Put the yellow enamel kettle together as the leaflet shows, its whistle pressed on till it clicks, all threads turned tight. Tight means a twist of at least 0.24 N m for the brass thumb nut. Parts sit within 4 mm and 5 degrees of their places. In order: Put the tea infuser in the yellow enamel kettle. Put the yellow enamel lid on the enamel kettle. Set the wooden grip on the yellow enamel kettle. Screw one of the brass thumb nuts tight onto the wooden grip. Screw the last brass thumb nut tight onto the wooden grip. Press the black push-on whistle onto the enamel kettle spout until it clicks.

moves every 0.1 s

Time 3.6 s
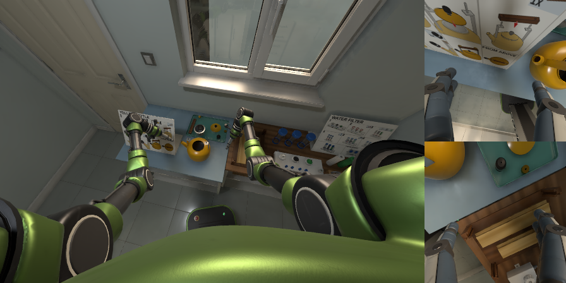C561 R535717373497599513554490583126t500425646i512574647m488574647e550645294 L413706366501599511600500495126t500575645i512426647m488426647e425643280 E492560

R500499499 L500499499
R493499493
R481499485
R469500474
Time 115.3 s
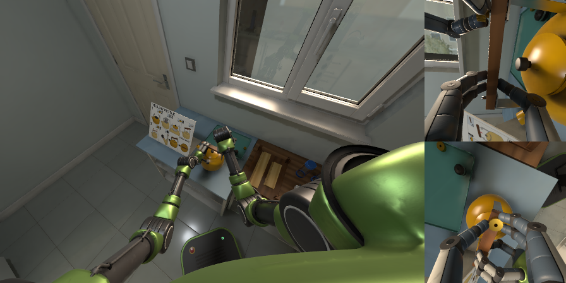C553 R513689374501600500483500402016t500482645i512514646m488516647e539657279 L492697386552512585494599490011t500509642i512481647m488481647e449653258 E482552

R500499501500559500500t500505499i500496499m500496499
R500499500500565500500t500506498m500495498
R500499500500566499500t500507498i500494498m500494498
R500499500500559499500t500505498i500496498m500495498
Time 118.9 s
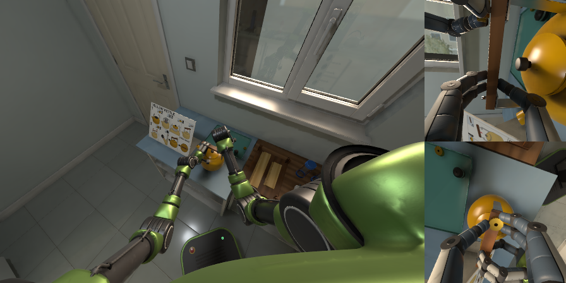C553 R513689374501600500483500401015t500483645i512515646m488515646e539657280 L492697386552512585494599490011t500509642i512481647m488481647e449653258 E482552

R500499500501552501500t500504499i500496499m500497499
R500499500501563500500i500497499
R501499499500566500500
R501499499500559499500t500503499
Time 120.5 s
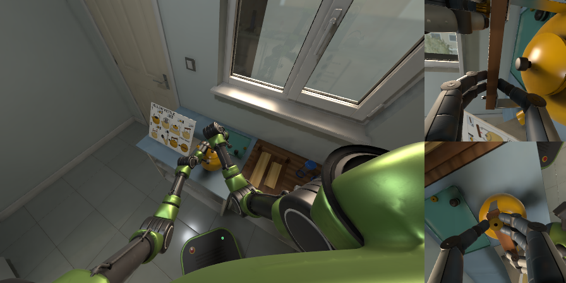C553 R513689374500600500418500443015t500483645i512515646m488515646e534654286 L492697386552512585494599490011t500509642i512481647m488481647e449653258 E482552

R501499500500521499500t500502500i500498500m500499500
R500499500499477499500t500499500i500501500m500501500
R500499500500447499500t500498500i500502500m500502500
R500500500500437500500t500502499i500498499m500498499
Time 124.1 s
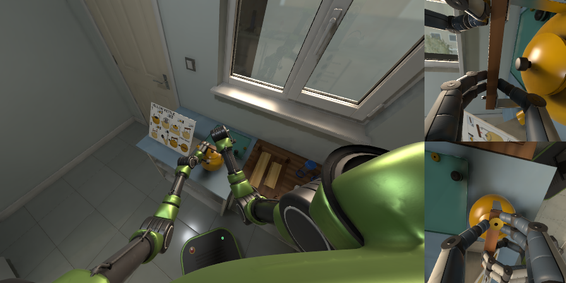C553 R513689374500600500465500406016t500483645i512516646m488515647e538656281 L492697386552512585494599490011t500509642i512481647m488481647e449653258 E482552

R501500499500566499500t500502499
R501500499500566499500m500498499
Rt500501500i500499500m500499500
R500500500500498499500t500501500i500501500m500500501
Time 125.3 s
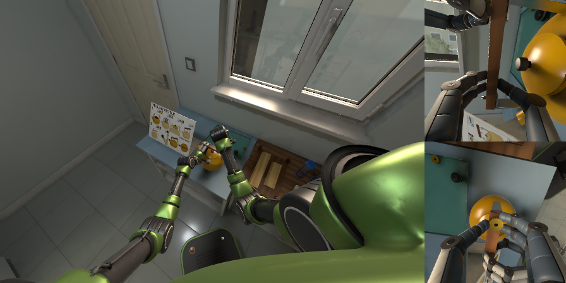C553 R513689374501600500464500407015t500483645i512515646m488515646e537656281 L492697386552512585494599490011t500509642i512481647m488481647e449653258 E482552

R501499500500565500500t500503499
R501499500500566499500t500505498i500497499m500495498
R500499500500541499500t500503499i500498499m500497499
R500499500500498499500t500500501i500499500m500499500
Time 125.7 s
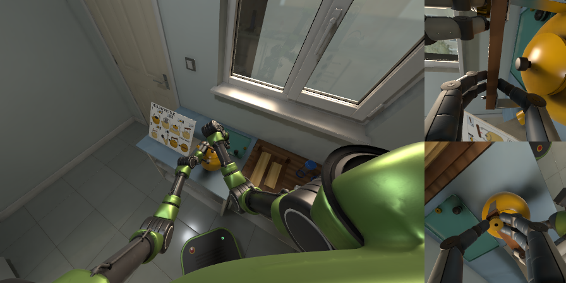C553 R514689374500600499413500451016t500483644i512516646m488515646e532652290 L492697386552512585494599490011t500509642i512481647m488481647e449653258 E482552

R500499500500460500500t500498500i500501500m500501500
R500499500500440500500t500497500i500503500m500503500
R500499500501435500500t500502500i500499500m500498500
R500500501501434500500t500506498i500496499m500494498
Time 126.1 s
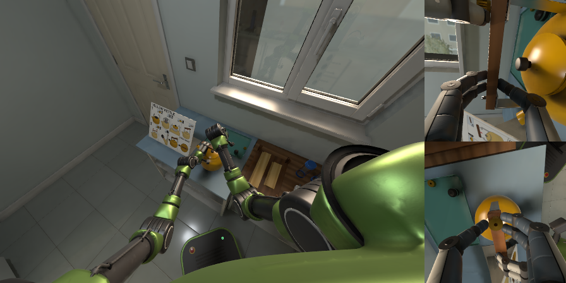C553 R513689374501600499442500419020t500480645i512517646m488517647e536655283 L492697386552512585494599490011t500509642i512481647m488481647e449653258 E482552

R499500501502458500500t500509498i500493499m500492498
R500500501501501500500t500508497i500494498
R500499500501539501500
R500499500501559501500t500504499i500497499m500496499
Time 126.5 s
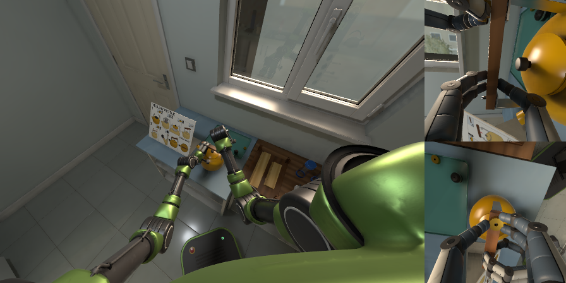C553 R513689374501600500472500404015t500483645i512515646m488515646e537656281 L492697386552512585494599490011t500509642i512481647m488481647e449653258 E482552

R501500500501565500500m500495498
R501499500500566499500t500506498
R501499500500542499500t500503499i500498499m500497499
R500499500500498499500t500500499i500499500m500500501
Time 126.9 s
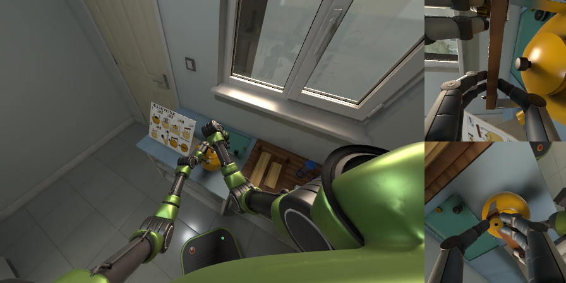C553 R514689374501600500410501455016t500483645i512516646m488516646e532652290 L492697386552512585494599490011t500509642i512481647m488481647e449653258 E482552

R499500500500460500500t500498500i500501500m500501500
R499500500500440500500t500497500i500502500m500503500
R500500500500435500500t500502500i500499500m500498499
R500500500500434500500t500506499i500496499m500495499
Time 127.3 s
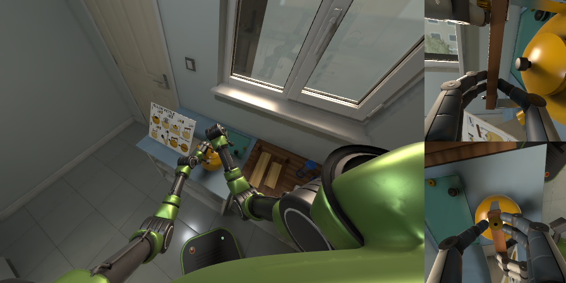C553 R513689374501600499451500413020t500480645i512517646m488517647e536655283 L492697386552512585494599490011t500509642i512481647m488481647e449653258 E482552

R500499501501458500500t500509498i500493498m500492498
R500499501502502500500
R500500500501540500500i500494498m500493498
R501500500500559500500t500504499i500496499m500495499
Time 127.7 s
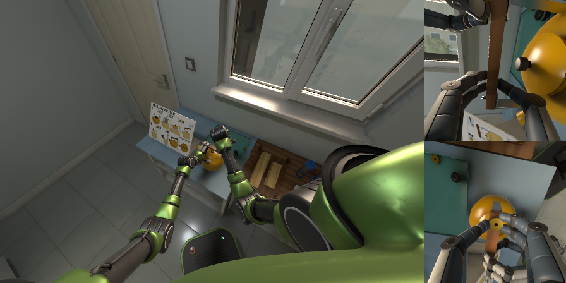C553 R513689374501600500464500407015t500483645i512515646m488515646e537656281 L492697386552512585494599490011t500509642i512481647m488481647e449653258 E482552

R501500500500565500500
R501499499500566500500t500505498m500495498
R501499500500542499500t500503499i500498499m500497499
R500500500500498499500t500501500i500500499m500500499
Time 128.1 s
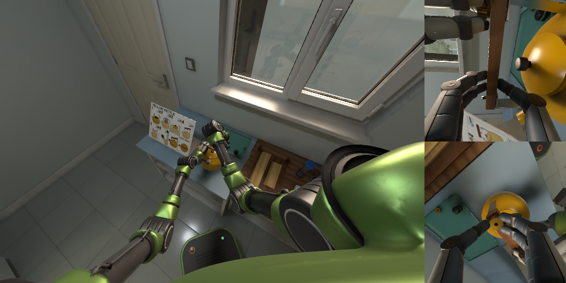C553 R514689374500600500411500455015t500483645i512516646m488515647e532652290 L492697386552512585494599490011t500509642i512481647m488481647e449653258 E482552

R500500500500460499500t500498500i500501500m500501500
R499500500500441500500t500497500i500502500m500503500
R500500500500436500500t500502500i500499500m500498500
R500500500501434500500t500507498i500496499m500495499
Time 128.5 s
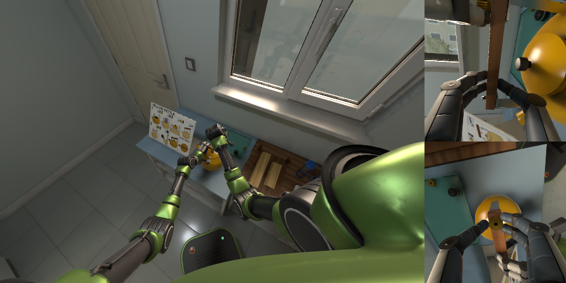C553 R513689374501600499442500418020t500480645i512517646m488517647e536655283 L492697386552512585494599490011t500509642i512481647m488481647e449653258 E482552

R500499500502458500500t500509497i500494498m500492497
R500499500501502500500t500508497i500493498m500494498
R501499500500540500500m500494498
R501499500500559500500t500504499i500497499m500496499
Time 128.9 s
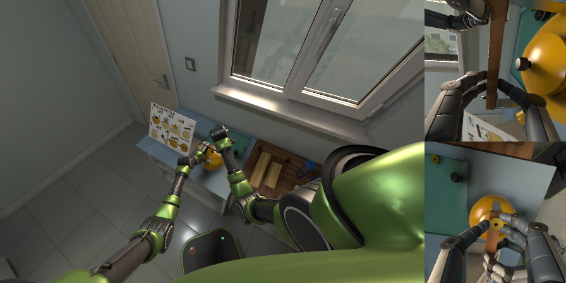C553 R513689374501600500472500404015t500483645i512516646m488515646e537656281 L492697386552512585494599490011t500509642i512481647m488481647e449653258 E482552

R501499499501564500500
R501499499501566500500t500505498i500496499
R501499500500542499500t500503499i500498499m500498499
R500499500500498499500t500501500i500499500m500499500
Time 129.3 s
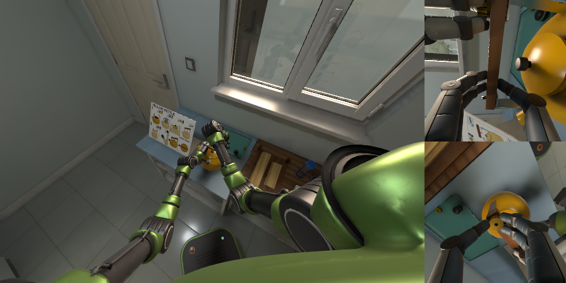C553 R514689374500600500412500452016t500483645i512516646m488515647e532652290 L492697386552512585494599490011t500509642i512481647m488481647e449653258 E482552

R499499500500459499500t500498500i500501500m500501500
R499500500500440500500t500497500i500502500m500503500
R500500500500435500500t500503500i500499500m500498500
R500500501501434500500t500507498i500496499m500495498
